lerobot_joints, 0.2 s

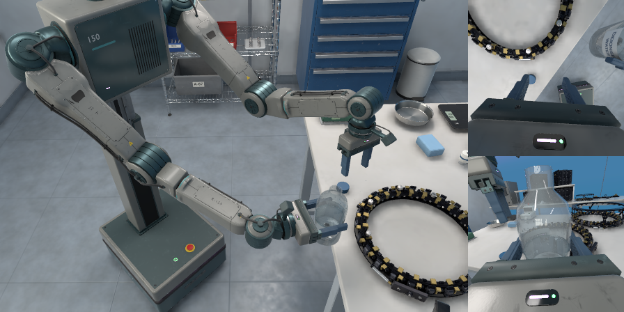R joints 45 -16 36 -95 48 -100, 819 136 169, 50 87 0, 87 -50 0, 78. L joints 53 6 61 7 -108 161, 773 299 194, 11 -4 -99, -29 -96 0, 64. Torso joints 850. Camera 1066 -444 933, -54 49 -68, 70 71 -3
{"right_j1.pos": 45.3, "right_j2.pos": -15.9, "right_j3.pos": 36.3, "right_j4.pos": -94.5, "right_j5.pos": 47.5, "right_j6.pos": -99.9, "right_grip.pos": 71, "left_j1.pos": 53.5, "left_j2.pos": 6.2, "left_j3.pos": 61.1, "left_j4.pos": 6.6, "left_j5.pos": -108.3, "left_j6.pos": 161.0, "left_grip.pos": 58, "t1.pos": 850.1}

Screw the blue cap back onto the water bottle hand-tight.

{"right_j1.pos": 45.2, "right_j2.pos": -15.9, "right_j3.pos": 36.7, "right_j4.pos": -94.7, "right_j5.pos": 47.5, "right_j6.pos": -99.7, "right_grip.pos": 62, "left_j1.pos": 48.7, "left_j2.pos": 10.0, "left_j3.pos": 61.3, "left_j4.pos": 8.2, "left_j5.pos": -107.6, "left_j6.pos": 161.7, "left_grip.pos": 58, "t1.pos": 850.2}
